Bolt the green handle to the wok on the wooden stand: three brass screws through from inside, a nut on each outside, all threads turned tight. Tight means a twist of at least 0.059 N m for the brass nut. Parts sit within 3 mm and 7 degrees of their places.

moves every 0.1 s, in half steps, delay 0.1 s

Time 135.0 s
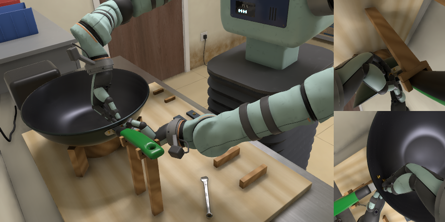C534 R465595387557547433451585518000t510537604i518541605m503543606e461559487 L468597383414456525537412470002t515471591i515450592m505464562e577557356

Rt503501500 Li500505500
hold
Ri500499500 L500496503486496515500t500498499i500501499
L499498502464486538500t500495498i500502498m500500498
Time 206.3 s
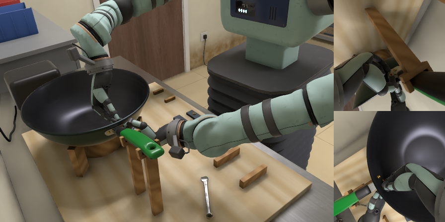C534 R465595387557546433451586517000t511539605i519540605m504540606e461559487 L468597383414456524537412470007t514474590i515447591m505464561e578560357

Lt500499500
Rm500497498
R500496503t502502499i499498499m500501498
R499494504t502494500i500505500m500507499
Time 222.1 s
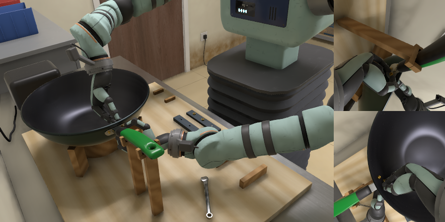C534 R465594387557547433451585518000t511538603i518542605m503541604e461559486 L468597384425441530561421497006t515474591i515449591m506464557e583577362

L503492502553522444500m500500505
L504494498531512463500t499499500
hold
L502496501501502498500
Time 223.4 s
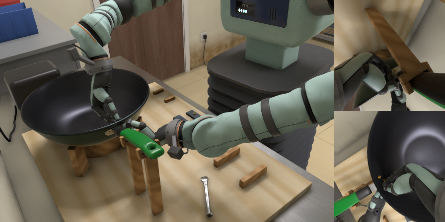C534 R465595387557547433451585518000t511538603i518542605m503541604e461559486 L468598383414456525537412471001t514473591i516454592m506464562e578559357

L500498503454484550500t501495498i501503497m500500499
L501498498443478557500t501492496i501505496m500500497
L502500497439474557500t501491496i501506496
L502500497437472555500i501507495m500500497
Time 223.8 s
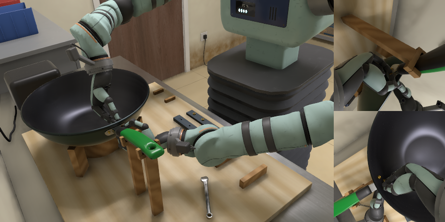C534 R465594387557547433451585518000t511538603i518542605m503541604e461559486 L467597383431437536571430512000t515471590i516455591m506464559e582582365

L501500498442474549500m500500497
L502500497464482530500t500491496i502509495
L504498498m500500497
hold
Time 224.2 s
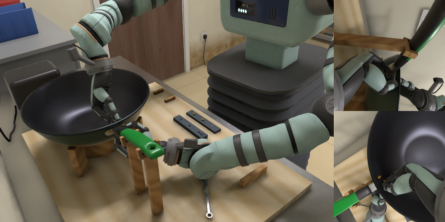C534 R465595387557547433451585517000t511538603i518542605m503541604e461559486 L467597384441434546581455538000t516471590i516455592m506464556e579589372

Lt499493497i501507496m500500497
Lt500492496i502508495
Lt499494497i501506497m500500499
L506496499t500499499i500502499m500500501
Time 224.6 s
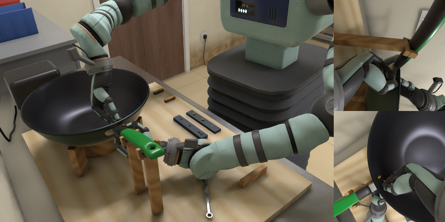C534 R465595387557547433451585517000t511538603i518542605m503541604e461559486 L468597384441433546581455538000t516470590i516455592m506464554e579589372

Lt500501500i500499500
L506496499499500502500t500502500i500498500
L504496501506504495500t500503500i500498499
L504496501532514474500t500503500i500498499
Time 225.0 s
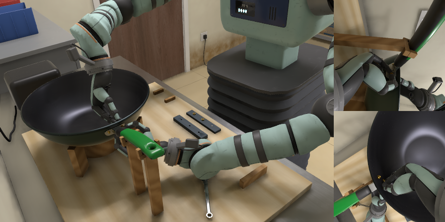C534 R465595387557547433451585517000t511538603i518542605m503541604e461559486 L468597384441433546581455538001t516472590i516453592m506464555e580589372

L504494501554522456500t500503500i499497499
L505494504562524449500t500501500i499496500m500500501
L505494504561524446500i499496500m500500504
L503494502558524444500t499499500m500500505
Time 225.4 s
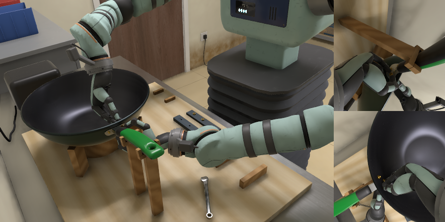C534 R465595387557547433451585518000t511538603i518542605m503541604e461559486 L468597384426440530563423501006t516474590i515449591m506464555e583581364

L504494501549520449500i500499500m500500505
L504494498526512469500m499500504
hold
hold
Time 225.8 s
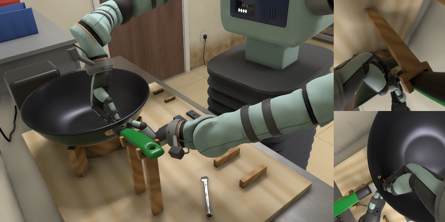C534 R465595387557547433451585518000t511538603i518542605m503541604e461559486 L468597383414456524537412470005t515474590i515448591m505464561e578560357

L502498501i500501500
L500500503500500500500t500496500i500505500
hold
Lt500496500i501505500
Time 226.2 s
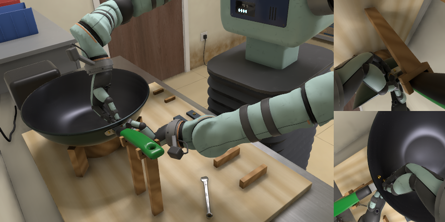C534 R465595387557547433451585518000t511538603i518542605m503541604e461559486 L468598383414456525537412470003t515472590i515450592m505464562e578560357

Lt500502500i501505500
L502498501496498505500i501505500
L500498503475492526500i500505500
L499498502454484548500t500497499i500501499
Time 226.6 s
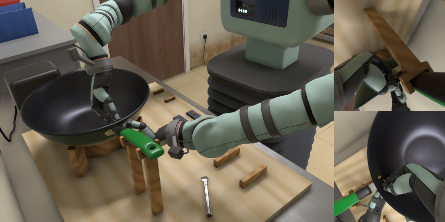C534 R465595387557547433451585518000t511538603i518542605m503541604e461559486 L467598383415453525541412474001t515473591i516455592m505464562e578561357

L501498498443478557500t500493497i500503497m500500498
L502498497439474557500t501489495i502506495m500500497
L501498498437472555500
L501498498441474551500t500490496i501509495m500500497
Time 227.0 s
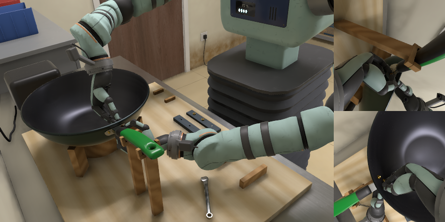C534 R465594387557547433451585518000t511538603i518542605m503541604e461559486 L468598383436435540576440524000t515472590i518455591m505464559e581586368

L501496498464482530500
L502496501489494511500t501491496i498506497m501500497
L503494502t502492497i497505498
L503494502500500500500t502492496i497506497m500500497
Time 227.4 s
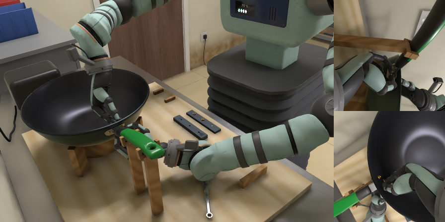C534 R465595387557547433451585518000t511538603i518541605m503541604e461559486 L468598383442433546581456538000t514471590i519456591m505464557e579589372

Lt502491496i499507496
Lt502491495i501508495
Lt501493496i501506496
Lt500498499i500502499
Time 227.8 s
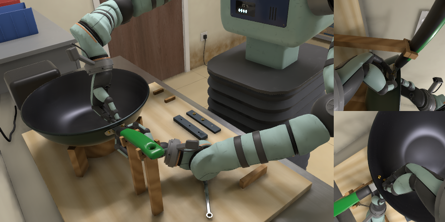C534 R465594387557547433451585518000t511538603i518542605m503540604e461558486 L468598383442433546581456539000t515471590i517455592m505464554e580589372

L503494502t500501500i499500500m500500501
Lt500502500i500499500
L502494504505502496500t500503500i500498500
L502494504527512478500t500504500i499497500
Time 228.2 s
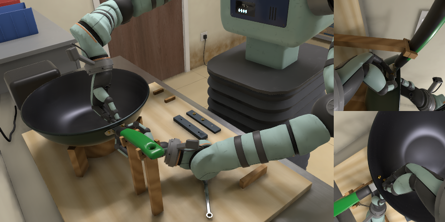C534 R465594387557547433451585517000t511538603i518541605m503540604e461559486 L468598383442433546581455538000t514472590i516454591m505464555e580589372

L503494502550522460500t500504500i499495500
L504494501559524449500t500501500
L503496502560524445500i499496500m500500501
L505494504559524442500m500500504
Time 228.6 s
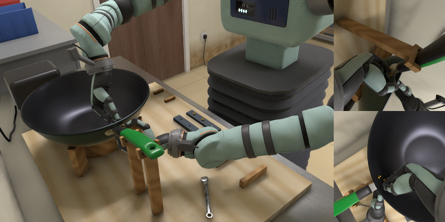C534 R465594387557547433451585518000t511538603i518542605m503540604e461559486 L468597384427439532565424503006t514475590i515449591m505464555e583582365

L504494501553522444500m500500505
L504496498531512466500m500500505
L502494497510504487500m500499503
Lm500500502
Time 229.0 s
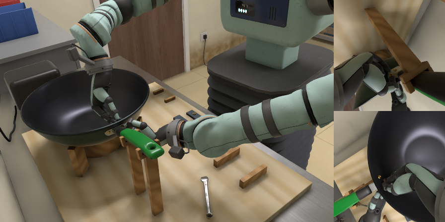C534 R465594387557547433451586517000t511538603i518541605m503540604e461559486 L468598383414456524537412471006t514474590i515447592m505464560e578561357

L502496501m500499502
Lt500498500i500503500
L502498501t500496500i500505500
L502500501
Lt500497501i500505500
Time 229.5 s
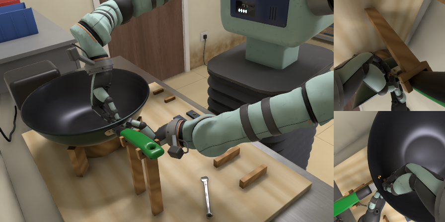C534 R465594387557547433451585517000t511538603i518542605m503540604e461559486 L468597383414456525537412471004t514473590i515449592m505463562e578559357

Lt500502500i500505500
Li501505500
L500498503496498505500t500500499i500501499
L499498504475492526500t501496499i501502498m500500499
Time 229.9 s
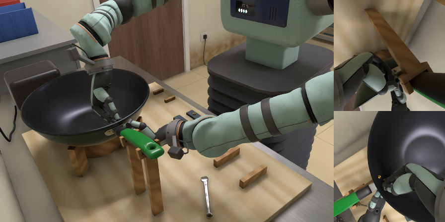C534 R465594387557547433451585518000t511538603i518542605m503540604e461559486 L468598383414456525537412471002t514473590i516455592m505463562e578561357

L499498502454484548500t501495499m500500497
L501498498443478557500i500503499
L501500498441474558500m500500497e507602556
L500500497437472555500t500495498i501504498m500500497
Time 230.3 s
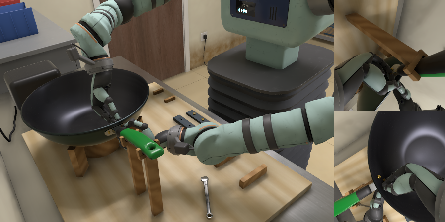C534 R465594387557547433451585518000t511538603i518541605m503540604e461559486 L468597383429438534567426506000t515472590i516454591m505463560e582582365

L501498498442474549500i501505497
L502498501464482530500t499493497m500500497
Lt500492496i501507497
L503496502m500500498
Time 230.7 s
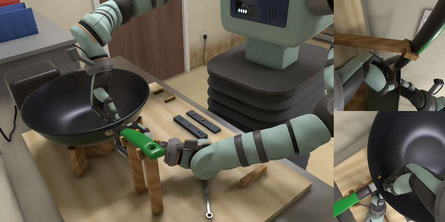C534 R465594387557547433451585518000t511538603i518541605m503540604e461559486 L468598383441434546581455538000t515472591i516455591m505463557e580590372

Lt500491495i501508496m500500498
Lt500493497i501506497
L503494502t500498499i501502499m500500501
Lt500501500i500499500
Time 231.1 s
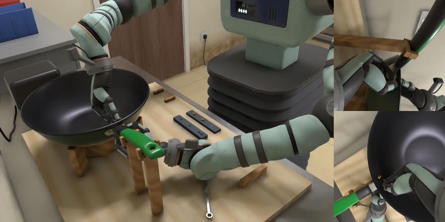C534 R465594387557547433451585518000t511538603i518541605m503540604e461559486 L468598383441433546581455539000t515471591i516455592m505463555e580590372

L503494502t500502500i500499500
L503494502504502498500t500503500i499498500
L503494502526512479500t500504500i500497500
L503494502550522460500i499496500
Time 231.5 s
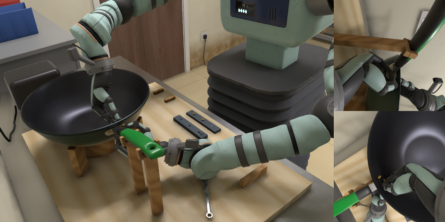C534 R465594387557547433451585518000t511538603i518541605m503540604e461559486 L468597384440433544580451535003t515473591i516453591m505463556e581588370

L505496504562526449500t500501500i500496500
L505494504560526445500i499496500m500500501
L503494502558524444500t500499500m500500504
L503494500553520444500t500499500m500500505
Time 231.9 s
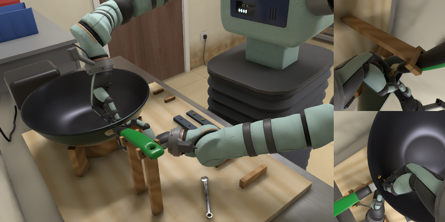C534 R465594387557547433451585518000t511538603i518541605m503540604e461559486 L468597384425441530561421497007t515475591i515449591m505463556e583577362

L504496498531512463500
L502496497510504487500m500500503
L502494501501502498500
hold
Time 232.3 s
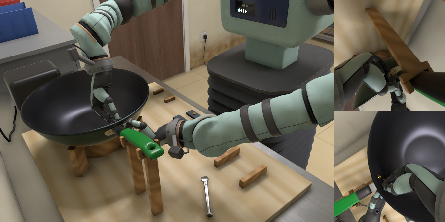C534 R465594387557547433451585517000t511538603i518541605m503540604e461559486 L468598383414456524537412470007t515474591i515447592m505463562e578560357

hold
L502498501t500498500i500503500
L502500501t500496500i501505500
Lt500496500
